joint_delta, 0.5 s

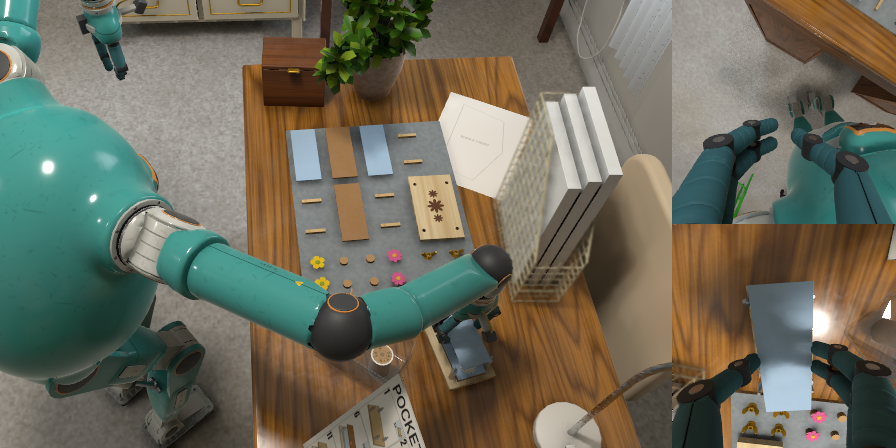R joints 62 107 -58 79 -71 72 20, 424 -623 83, 0 -1 -100, -88 47 -1, 53, tips 0 -34 145, 12 36 146, -12 36 147. L joints 132 74 -52 137 -43 100 -3, 253 149 321, 0 1 -100, -26 -97 0, 14, tips 0 16 146, 12 -14 147, -12 -14 147. Torso joints 396. Base. Camera -173 -789 1271, 42 35 -84, 70 -71 5

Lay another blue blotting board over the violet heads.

R474464487482489457503485t500514497i500490498m500489499 L500500500500500500500501t500501500i500499500m500499500 B500500500
